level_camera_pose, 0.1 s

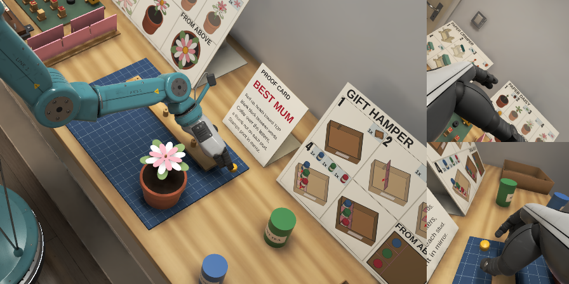R 176 1186 861, 44 88 18, 40 -2 -92, 30, tips 15 16 124, 15 78 125, 6 43 75. L -391 906 1264, 99 7 -14, -14 -3 -99, 96, tips 15 12 123, 21 -106 124, 4 -106 125. Base. Camera 1236, 10 79 60, 99 -12 0
R544797465544588518540498408030t500500500i500500500m500500500 L402727566599507486486497401096t500500500i500500500m500500500 B500500500

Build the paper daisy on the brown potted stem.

R545797465544588517540498408029
